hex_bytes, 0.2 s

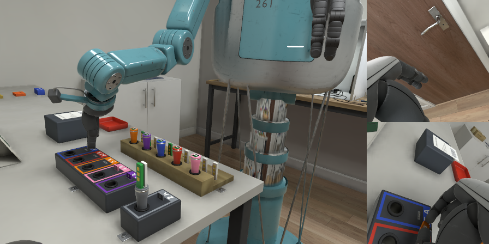R -215 257 631, -5 100 -3, -33 1 95, 3, tips 18 33 106, 18 59 108, 6 44 68. L 208 3 437, 0 100 0, 39 0 92, 96, tips 15 12 123, 21 -106 124, 4 -106 125. Base. Camera 313, 1 28 96, 100 -4 0

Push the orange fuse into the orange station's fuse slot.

8088138577FC80E88DFE0800800800800800800800800800800800800800800800000800800800800800800800800800800800800
